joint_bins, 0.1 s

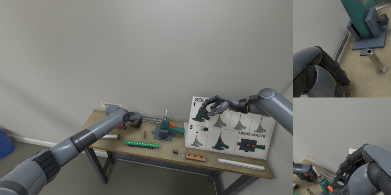R joints 38 59 -31 85 119 -56 6, 623 -185 263, -30 76 -58, 93 36 0, 23, tips 17 28 124, 25 67 125, 6 66 124, -14 43 56. L joints 30 37 -38 79 61 -44 -21, 647 170 39, 7 -5 -100, -71 70 -8, 0, tips 17 -38 123, 24 -53 124, 6 -55 124, -13 -41 58. Torso joints 702. Base. Camera 135 15 708, 76 14 -63, 18 -98 0

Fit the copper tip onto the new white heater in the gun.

128 128 128 128 128 128 128 20 128 128 128 128 128 128 128 128 128 128 128 128 128 131 129 134 127 124 132 1 128 128 128 128 128 128 128 128 128 128 128 128 128 128 128 128
